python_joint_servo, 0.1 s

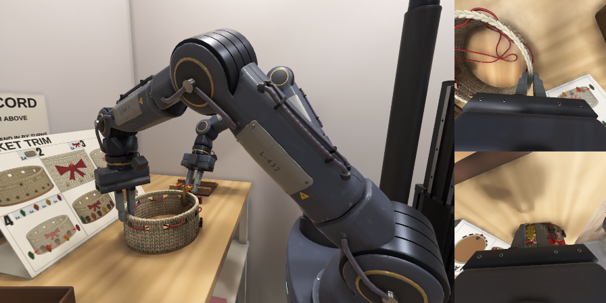R joints 7 28 1 95 14 52 -93, 503 -176 65, 11 51 -85, -98 21 0, 21. L joints -16 47 6 67 -24 74 -6, 568 76 85, 0 0 -100, 56 83 0, 11. Torso joints 403. Base. Camera 213 520 347, 22 -95 -20, -97 -23 1
right.servo_j([0.122, 0.488, 0.015, 1.664, 0.240, 0.914, -1.629])
right.gripper.move(0.021)
left.servo_j([-0.271, 0.825, 0.100, 1.164, -0.420, 1.299, -0.102])
left.gripper.move(0.011)
torso.move(0.403)
base.move(0.000, 0.000, 0.000)

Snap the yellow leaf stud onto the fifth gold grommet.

right.servo_j([0.260, 0.480, 0.122, 1.818, 0.525, 0.796, -1.870])
right.gripper.move(0.000)
left.servo_j([-0.273, 0.826, 0.099, 1.162, -0.420, 1.301, -0.099])
left.gripper.move(0.000)
